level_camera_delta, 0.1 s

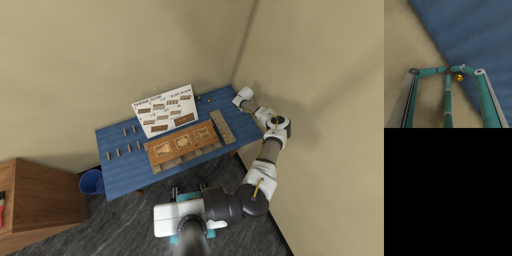R 448 1122 693, 37 92 15, -75 20 63, 12, tips 0 -12 199, 11 7 199, -11 7 200. Base. Camera 1156, 0 90 43, 100 0 0

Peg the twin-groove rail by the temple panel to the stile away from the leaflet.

R499496500500500500488t500503500i497499499m503498499 B500500500
